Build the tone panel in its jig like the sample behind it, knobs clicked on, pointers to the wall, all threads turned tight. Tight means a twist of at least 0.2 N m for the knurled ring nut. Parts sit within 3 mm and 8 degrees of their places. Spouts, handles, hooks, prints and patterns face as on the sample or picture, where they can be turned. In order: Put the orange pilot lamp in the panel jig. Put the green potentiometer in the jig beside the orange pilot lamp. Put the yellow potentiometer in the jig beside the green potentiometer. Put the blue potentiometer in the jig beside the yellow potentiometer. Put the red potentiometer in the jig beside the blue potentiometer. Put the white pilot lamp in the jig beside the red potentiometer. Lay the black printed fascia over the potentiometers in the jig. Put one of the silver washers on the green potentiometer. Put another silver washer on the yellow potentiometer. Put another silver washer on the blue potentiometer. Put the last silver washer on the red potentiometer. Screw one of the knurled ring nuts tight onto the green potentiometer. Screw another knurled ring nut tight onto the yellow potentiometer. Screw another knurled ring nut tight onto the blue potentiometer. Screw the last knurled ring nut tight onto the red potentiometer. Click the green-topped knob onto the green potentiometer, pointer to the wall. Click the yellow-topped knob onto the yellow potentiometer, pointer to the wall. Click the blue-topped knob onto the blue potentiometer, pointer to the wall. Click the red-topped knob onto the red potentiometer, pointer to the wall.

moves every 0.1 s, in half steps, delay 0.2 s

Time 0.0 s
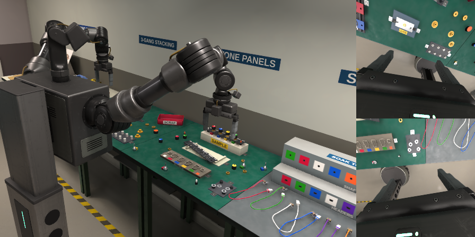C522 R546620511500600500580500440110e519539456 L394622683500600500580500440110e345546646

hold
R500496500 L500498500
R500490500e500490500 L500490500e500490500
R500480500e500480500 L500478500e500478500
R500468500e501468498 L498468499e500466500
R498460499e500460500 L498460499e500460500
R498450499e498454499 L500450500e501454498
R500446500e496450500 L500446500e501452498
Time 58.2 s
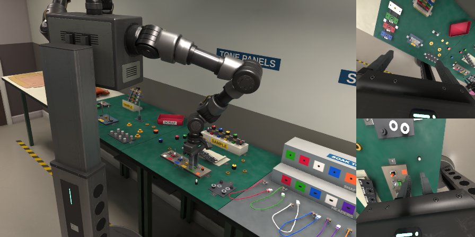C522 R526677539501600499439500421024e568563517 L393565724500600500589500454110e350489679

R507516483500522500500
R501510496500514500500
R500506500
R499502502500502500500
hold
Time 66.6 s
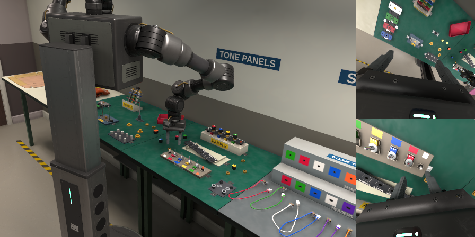C522 R503675597500600500403500524056e556579577 L393565724500600500589500454110e350489679

R583504519500616500500e524482458
R582508520500616500500
R577512520500616500500
R567514517500614500500
R553518512500614500500
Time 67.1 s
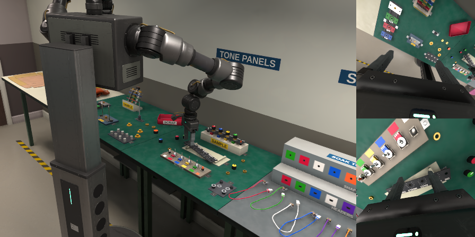C522 R524675602500600500470500595063e563575565 L393565724500600500589500454110e350489679

R538518508500612500500
R524516505500604500500
R512512504500590500500e495512496
R504510501500564500500
R502506501501538498500
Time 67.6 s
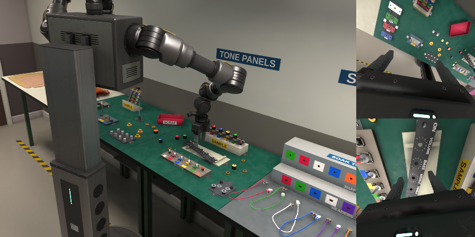C522 R536679605500600500563500578063e563578559 L394565724500600500589500454110e350489679

R500504500500518500500
hold
hold
hold
hold
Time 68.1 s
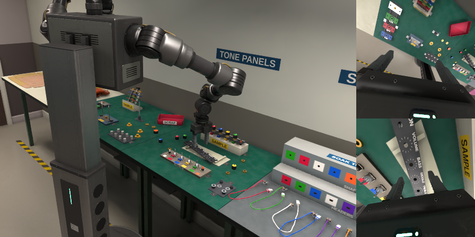C522 R537681605500600500585500552063e563580559 L393565724500600500589500454110e350489679

R498510499
R498524499
R498536499500500497500
R500540500
R500532500
R500520500
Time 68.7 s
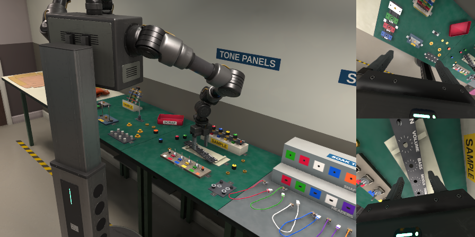C522 R537685605500600500585500553063e561582559 L393565724500600500589500454110e350489679

R500510500
hold
hold
hold
R500500500500500500460
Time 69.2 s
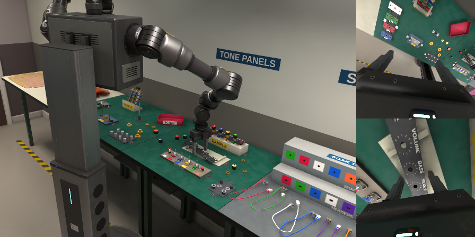C522 R537690605501600500585499553063e560585560 L393565724500600500589500454110e350489679

R500500500500500500460
R500500500500500500460
R500500500500500500460
R498500499500500500460
R500500500500500500490
R500500500500500500490
R500500500500500500490
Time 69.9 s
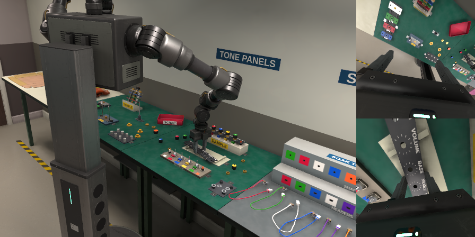C522 R537690605501600500585499553045e560585560 L393565724500600500589500454110e350489679

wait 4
R500488500
R498474496
R489458485500498500500
R479448467500494500500
R464448444499490502500
R453456426499486502500
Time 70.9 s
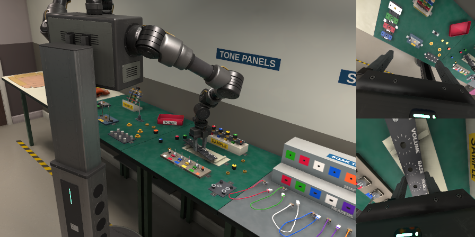C522 R536685604501600500585499553045e561583558 L394565724500600500589500454110e350489679

R445466415500484500500e514484458
R445474415500486500500
R450486426499486502500
R459498440499486502500
R476508462500486500500
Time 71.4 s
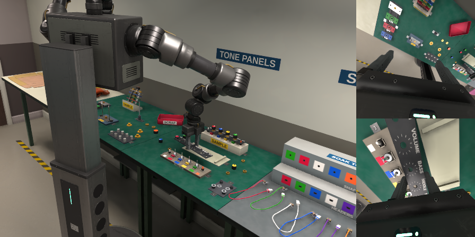C522 R524675586501600501578499562045e565578548 L393565723500600500589500454110e350489679

R488512479500486500500
R496510492500490500500
R497506498
R500502500500498500500
R500502500
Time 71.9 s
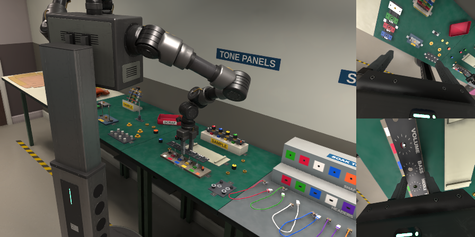C522 R518676577500600500570500571045e564580543 L393565724500600500589500454110e350489679

hold
hold
hold
R500510500
R502520501
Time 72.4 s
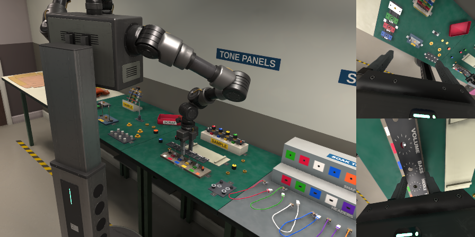C522 R518677577500600500570500572045e564580543 L393565724500600500589500454110e350489679

R500528500
R500528500
R500524500
R500518500
R500512500
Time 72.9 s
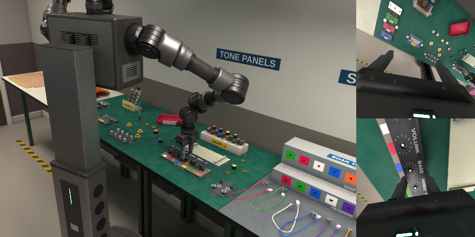C522 R518682577500600500570500572045e563583543 L393565724500600500589500454110e350489679

R500508500
R500504500
hold
hold
R500504500
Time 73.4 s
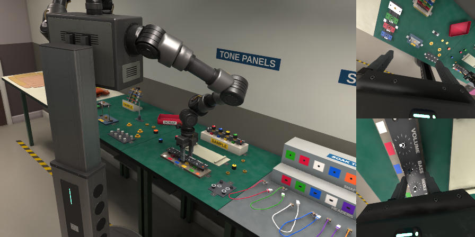C522 R518685577500600500570500572045e562585543 L393565724500600500589500454110e350489679

R500510500
R498510499
R500506500
R500502500
hold
hold
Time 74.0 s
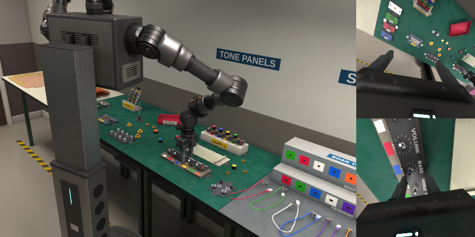C522 R518687577500600500570500572045e562585542 L394565724500600500589500454110e350489679

R498500499500502500518
hold
hold
hold
hold
hold
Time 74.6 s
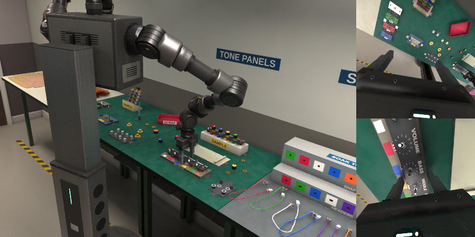C522 R518687577500600500570500571063e562586542 L393565724500600500589500454110e350489679

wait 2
R500488500
R500472500
R502450501
R505438496500498500469
R515444479500490500500
R530462460499482502500e521454458
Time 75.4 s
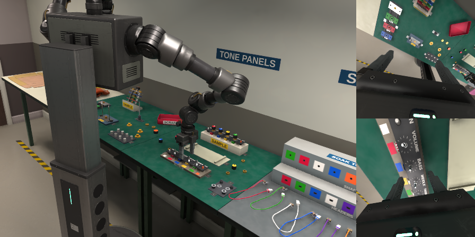C522 R518680577500600500570499571063e563583542 L394565724500600500589500454110e350489679

R547480435499468502500e518448429
R561496421500454500500e515442405
R567508408500448500500
R570514408500446500500
R570516408500446500500
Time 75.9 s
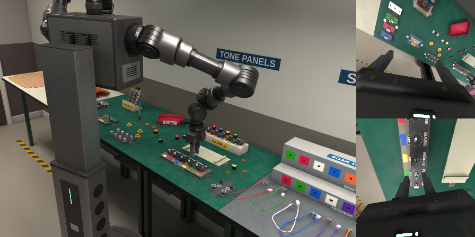C522 R529673563500600500549500587032e568571529 L394565724500600500589500454110e350489679

R570516408500444500500
R569518409500444500500
R564522416500444500500
R555526429500446500500
R539528447500446500500
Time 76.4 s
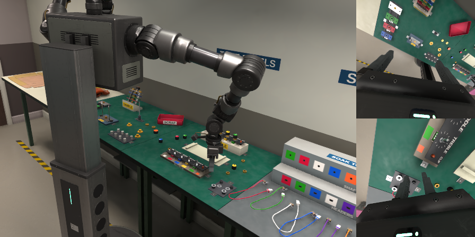C522 R547678539500600499504501600032e567558508 L393565724500600500589500454110e350489679

R522524469500452500500
R511518485500460500500
R504510495500474500500
R501506498500488500500
hold
